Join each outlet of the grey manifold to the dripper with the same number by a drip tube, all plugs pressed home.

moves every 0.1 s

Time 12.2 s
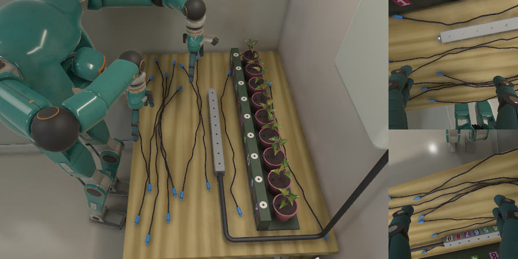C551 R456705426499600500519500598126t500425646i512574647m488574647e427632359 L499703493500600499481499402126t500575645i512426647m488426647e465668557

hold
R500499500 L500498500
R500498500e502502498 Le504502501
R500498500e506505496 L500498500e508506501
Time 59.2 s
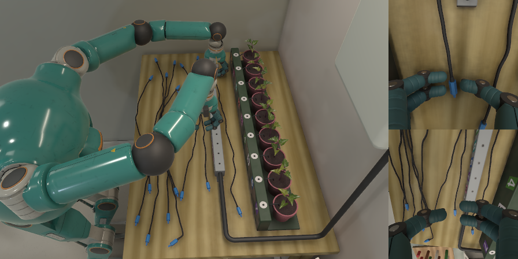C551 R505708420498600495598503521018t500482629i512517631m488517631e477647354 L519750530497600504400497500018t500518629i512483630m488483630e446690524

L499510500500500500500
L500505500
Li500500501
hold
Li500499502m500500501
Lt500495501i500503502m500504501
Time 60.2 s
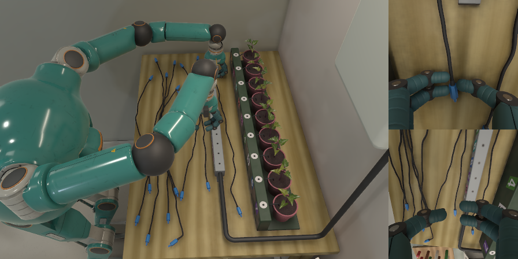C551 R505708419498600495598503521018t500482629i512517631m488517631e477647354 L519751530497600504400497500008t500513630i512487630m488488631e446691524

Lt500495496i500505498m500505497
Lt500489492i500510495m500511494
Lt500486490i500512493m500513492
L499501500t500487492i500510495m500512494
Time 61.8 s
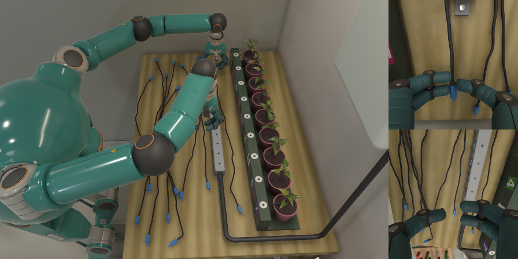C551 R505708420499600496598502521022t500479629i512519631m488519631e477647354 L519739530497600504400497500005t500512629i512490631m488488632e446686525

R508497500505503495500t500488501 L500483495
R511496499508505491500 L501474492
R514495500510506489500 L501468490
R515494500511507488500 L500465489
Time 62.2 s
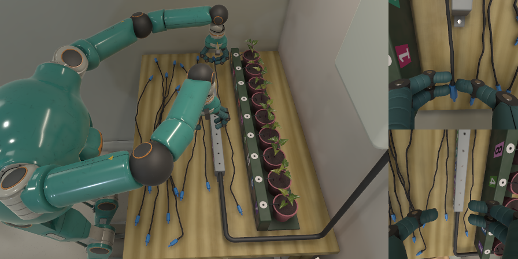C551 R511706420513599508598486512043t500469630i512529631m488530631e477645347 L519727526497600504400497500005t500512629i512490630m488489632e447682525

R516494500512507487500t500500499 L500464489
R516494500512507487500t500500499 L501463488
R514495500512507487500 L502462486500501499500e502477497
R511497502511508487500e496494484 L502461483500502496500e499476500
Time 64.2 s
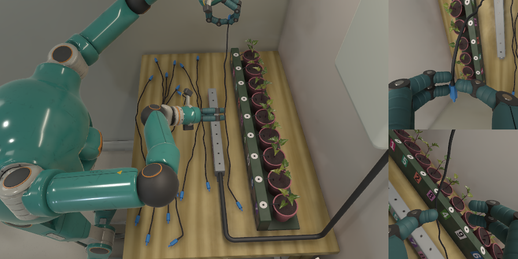C551 R519703431585537537553436444043t500469629i512530631m488530631e480655340 L527651483555583499419554525005t500512629i512490630m488489632e450652518

hold
hold
hold
hold
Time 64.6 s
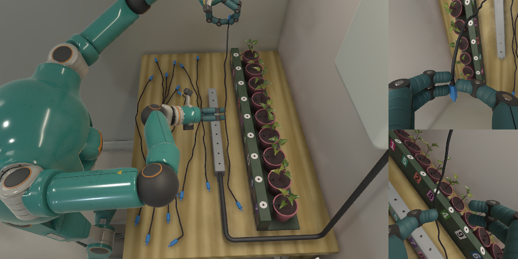C551 R519703431585537537553436444043t500469629i512530631m488530631e480655340 L527651483555583499419554525005t500512629i512490630m488489632e450652518

R500502501
R499509508
R500517515
R507522520
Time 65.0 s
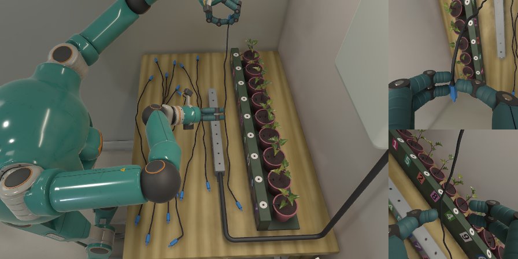C551 R519706434585537537553436444043t500469629i512530631m488530631e480658343 L527651483555583499419554524005t500512629i512490630m488489632e450652518

R515524522
R522521520
R527518517t500505500i500496500m500496500
R527514514t500513500i500488500m500488500
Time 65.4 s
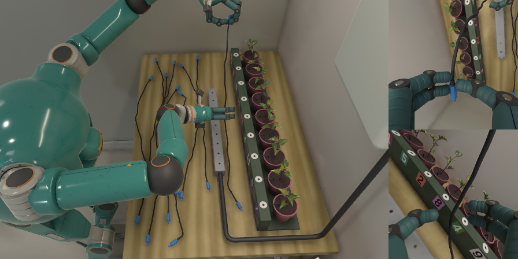C551 R528716443585537537552436444042t500470629i512529631m488529631e481666352 L527651483555583499419554524005t500512629i512490630m488489632e450652518

R522511511i500488500m500488500
R513506506t500509500i500488500m500488500
Rt500506500i500495500m500495500
Rt500505500i500495500m500495500
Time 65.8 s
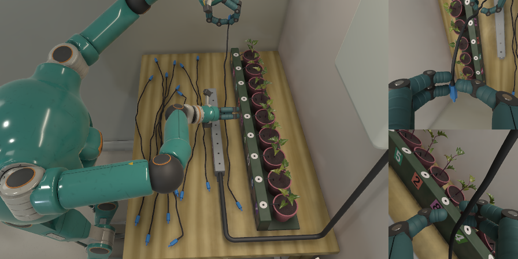C551 R534719446585537537553436444016t500483630i512516631m488516631e481669355 L527651483555583499419554525005t500512629i512490630m488489632e450652518

Rt500495499i500499499m500499499
Rt500498498i500495498m500495498
R500499500t500501500i500499500m500499500
R500491497t500505499i500497499m500497499 L500502501
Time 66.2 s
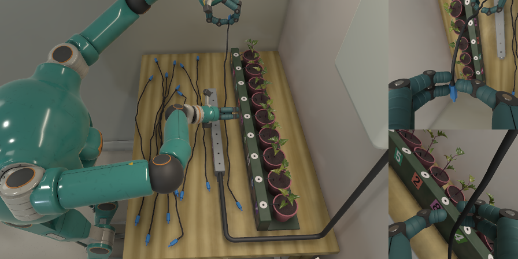C551 R534718445585538537553436444013t500483629i512513630m488513630e481669355 L527651483555583499419554525005t500512629i512490630m488489632e450652518

R500480493t500502501i500499501m500499501 L500505503
R500469488t500501500i500499500m500499500e498474486 L499507504
R500462484499500500500t500504498i500497499m500497499 L498510506
R498464478496500500500t500501500i500499500m500499500 L496513511
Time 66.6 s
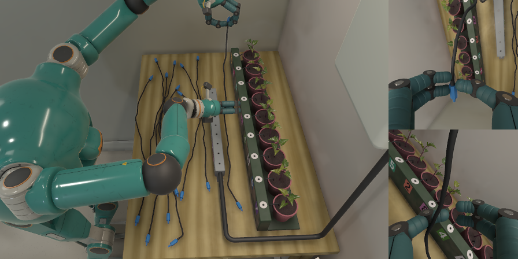C551 R534704439585538537553435445007t500486628i512511630m488511630e481659349 L526655485555583499419554524005t500512629i512490630m488489632e448653520

R496471472493500500500t500503499i500497499m500497499 L493516517500499501500
R494480463490500500500t500500502i500502501m500501501 L489518524500497502500
R492490456487500500500i500502501 L485521530500496502500
R491496453484500500500m500502501 L483522533500496503500
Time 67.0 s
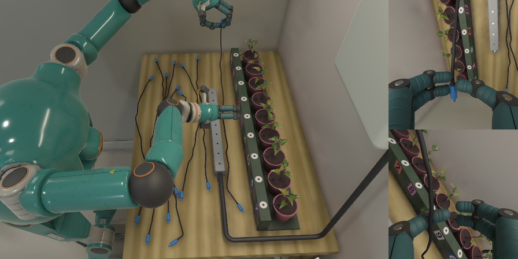C551 R531697425585542531553428455007t500487629i512511630m488511630e477648336 L522662495554584501417552521005t500512629i512490630m488489632e440657527

R490497452483500500500e486477471 L481522535500496503500
R489498452483500500500e484477471 L482522535501496503500
R489499452483500500500e484482471 L482523534501496503500
R490499456485499502500e483484473 L482520531500496502500
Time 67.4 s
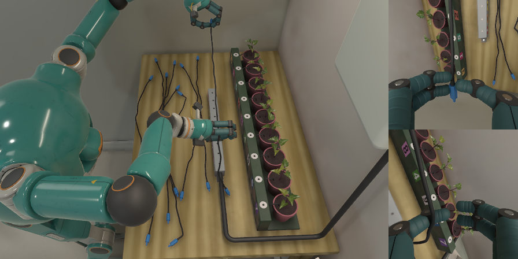C551 R526696401585550519553418477008t500487630i512512630m488512630e471639323 L513674512549587505414548516005t500512629i512490630m488489632e426659535

R489502462487499505500 L482520527500497502500
R487504474490499509500 L482516519500498502500
R486507485494498512500 L483513510
R486509492497497515500t500500499 L484511504
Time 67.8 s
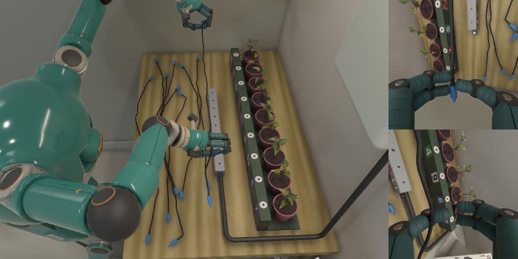C551 R520699390576564515565425489008t500487630i512512630m488512630e465634314 L505681519548588506413547514005t500512629i512490630m488489632e412655538

R486509497498497518500 L484509501
R485509499499497519500 L484508500
R485510500499497518500 L484509499
R486512499499497518500 L485510499
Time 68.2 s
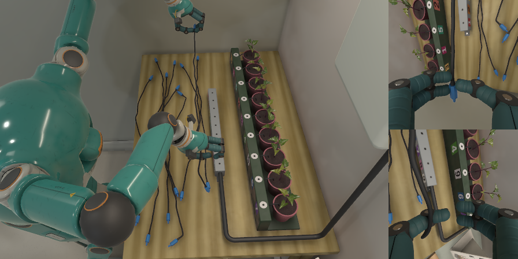C551 R514703390558580517582443493008t500487629i512512630m488512630e463633311 L499684519548588506413547514005t500512629i512490630m488489632e402650538

R486514499499496518500 L485511499
R489519498499497518500e504505501 L488515499
R492525498498497519500 L491520499
R494533498498497519500 L496525499
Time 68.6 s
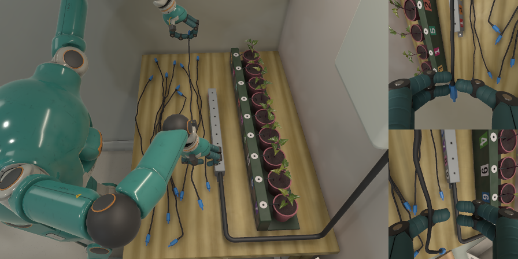C551 R507713389529594517596471499008t500487629i512512630m488512630e465636312 L493692518548588506412547513005t500512629i512490630m488489632e395645537

R496539497498497518500 L499529499
R498541495497497517500 L500531499
R498542493497497517500t500496501i500504500m500504500 L499531499
R496541490496498515500t500488501i500511500m500511500e513524509 L499530499
